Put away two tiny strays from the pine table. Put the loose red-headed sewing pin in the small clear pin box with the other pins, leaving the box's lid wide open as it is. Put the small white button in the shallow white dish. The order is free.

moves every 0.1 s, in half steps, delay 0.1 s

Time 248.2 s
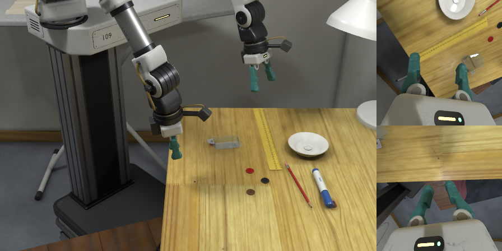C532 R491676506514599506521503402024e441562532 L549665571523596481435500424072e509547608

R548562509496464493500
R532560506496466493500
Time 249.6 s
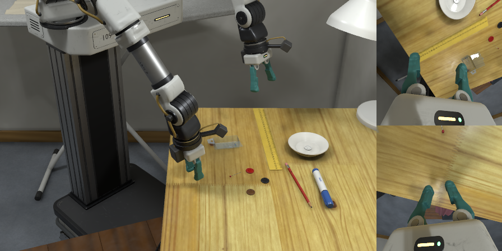C532 R500692508516598509549500413024e447581528 L549665571522596481435500424072e509547608

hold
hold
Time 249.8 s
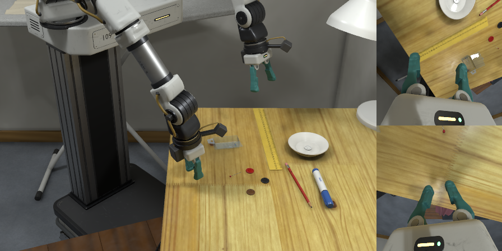C532 R500692508516598509549500413024e447581528 L549665571522596481435500424072e509547608

R503484501500498500500
R511470503
R533462507500496500500
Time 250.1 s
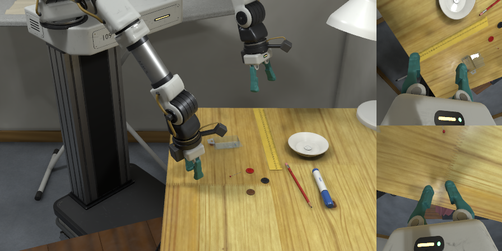C532 R500691508516598509550500413024e447580528 L549665571522596481435500424072e509547608

R558466515500496500500
R577476518500496500500
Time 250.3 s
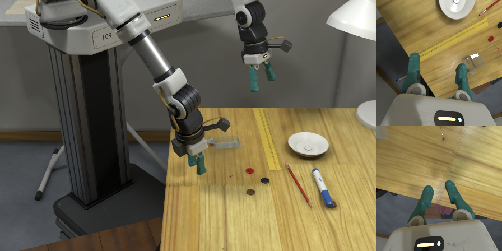C532 R503687508516598510551500414024e448578529 L549665571522596481435500424072e509547608

R583490520500494500500
R570514517500494500500
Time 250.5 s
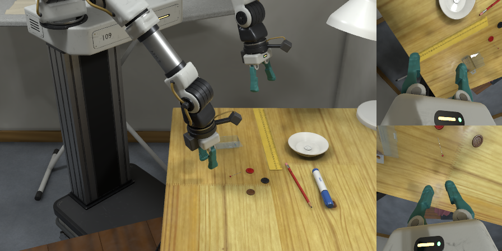C532 R511685510516598510552500415024e452579531 L549665571522596481435500424072e509547608

R550530514499494498500
R527536508499496498500
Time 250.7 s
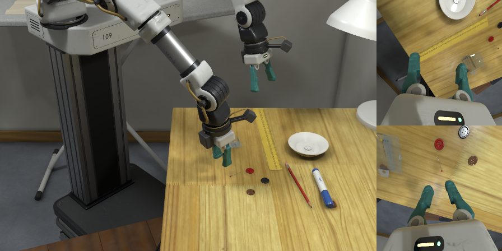C532 R519686512515598511554501416024e456584534 L549665571522596481435500424072e509547608

R509528504
R498516501
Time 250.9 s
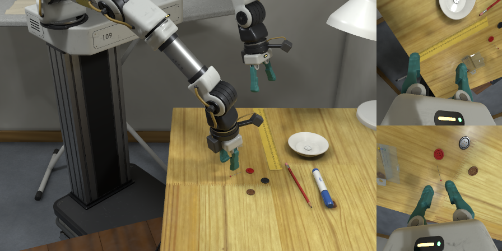C532 R522689513516598511555500417024e459590535 L549665571522596481435500424072e509547608

hold
hold
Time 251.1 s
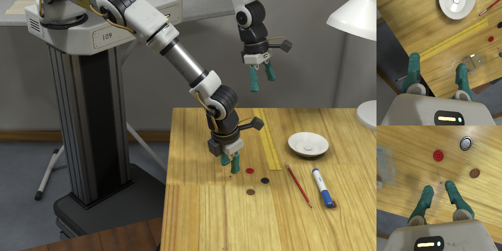C532 R523692513516598511555500417024e459592535 L549665571522596481435500424072e509547608

hold
R501510502500500500488
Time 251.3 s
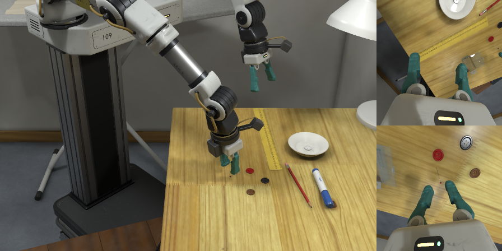C532 R523692512516598511555500417024e459592535 L549665571522596481435500424072e509547608

R501522502
R500526500
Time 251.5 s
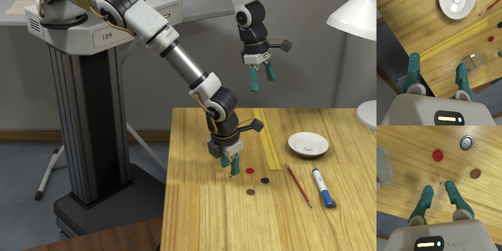C532 R523693513516598511556500417024e459593535 L549665571522596481435500424072e509547608

R498522501
R498518501
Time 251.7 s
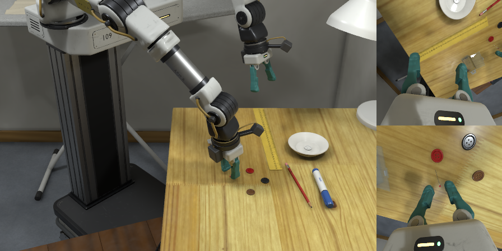C532 R523696512516598511556500417014e460596536 L549665571522596481435500424072e509547608

R498512501
R498506501
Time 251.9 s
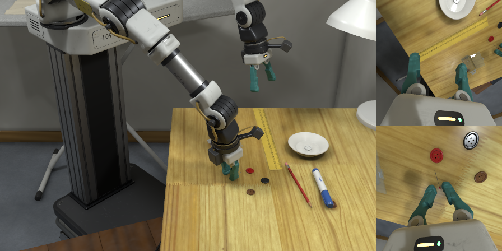C532 R523698512516598511555500417012e460598536 L549665571522596481435500424072e509547608

hold
hold
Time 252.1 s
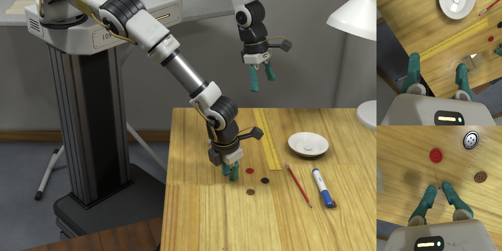C532 R523698512516598511555500417011e460599536 L549665571522596481435500424072e509547608

R497504504500500500494
hold
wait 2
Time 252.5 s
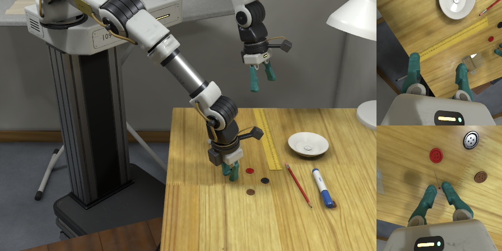C532 R523698512516598510555500417011e460599536 L549665571522596481435500424072e509547608

hold
hold
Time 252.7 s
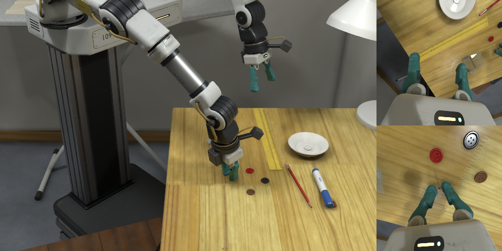C532 R523698512516598510555500417003e460599536 L549665571522596481435500424072e509547608

R499498503
R498486501
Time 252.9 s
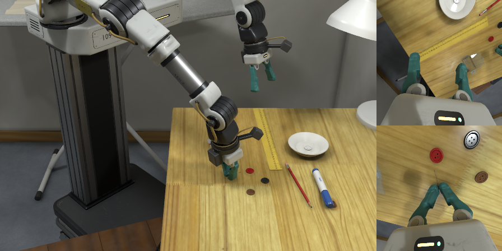C532 R523698512516598511555500417002e460599536 L549665571522596481435500424072e509547608

R498470501
R498460501
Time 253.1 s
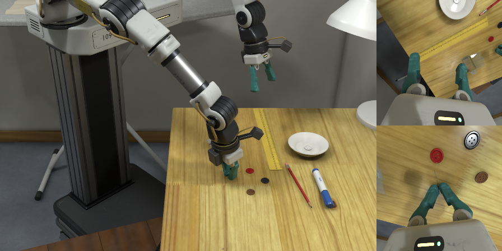C532 R523698512516598511555500417002e460598536 L549665571522596481435500424072e509547608

R499464503
R498478501
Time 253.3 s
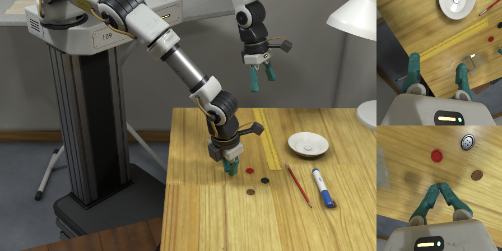C532 R523694512516598510555500417002e459594536 L549665571522596481435500424072e509547608

hold
R498498501
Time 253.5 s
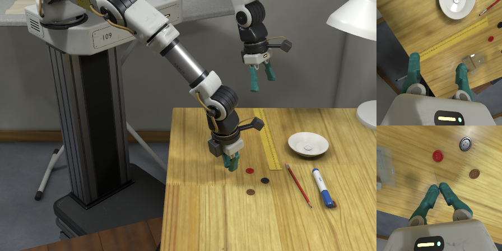C532 R523691512516598510555500417002e459592535 L549665571522596481435500424072e509547608

hold
hold
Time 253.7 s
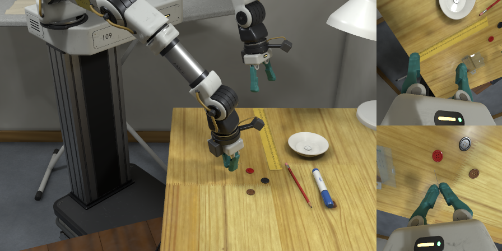C532 R523691512516598511555500417001e459592535 L549665571522596481435500424072e509547608

R498482513499506503500
R494464528498512505500
R491456557496522509500
